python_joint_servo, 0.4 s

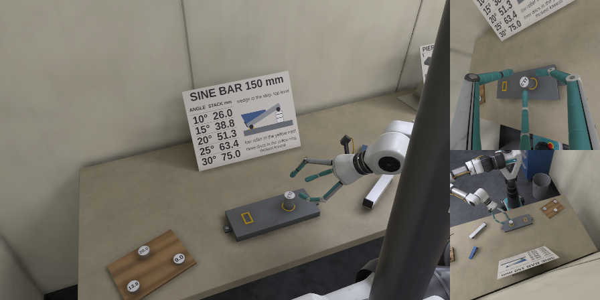R joints 117 85 -114 128 -96 42 -2, 514 -194 121, 58 44 -68, -42 -56 -72, 58, tips 0 -37 200, 30 17 200, -30 17 200. Torso joints 294. Camera -129 224 853, 75 -22 -62, -32 -95 -6
arm.servo_j([2.044, 1.487, -1.981, 2.242, -1.668, 0.724, -0.043])
arm.gripper.move(0.058)
arm.move_thumb(0.000, -0.037, 0.200)
arm.move_index(0.030, 0.017, 0.200)
arm.move_middle(-0.030, 0.017, 0.200)
torso.move(0.294)

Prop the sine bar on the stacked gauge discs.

arm.servo_j([2.137, 1.445, -1.887, 2.286, -1.810, 1.173, 0.149])
arm.gripper.move(0.055)
arm.move_thumb(0.000, -0.035, 0.200)
arm.move_middle(-0.030, 0.018, 0.200)
